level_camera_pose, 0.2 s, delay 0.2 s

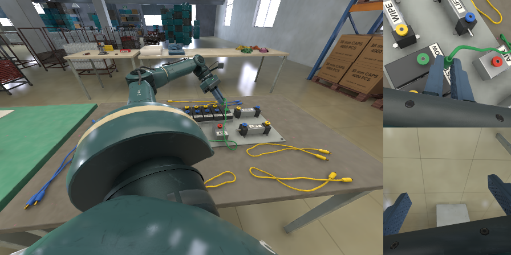R 461 153 -406, 31 94 13, -38 0 92, 110. L 148 294 577, 59 71 -38, -54 0 -84, 11. Base. Head 68 39. Camera 419, 0 63 78, 100 0 0
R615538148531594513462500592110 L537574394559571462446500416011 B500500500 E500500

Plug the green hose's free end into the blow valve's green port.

L540574396559571462446500416000 E499500
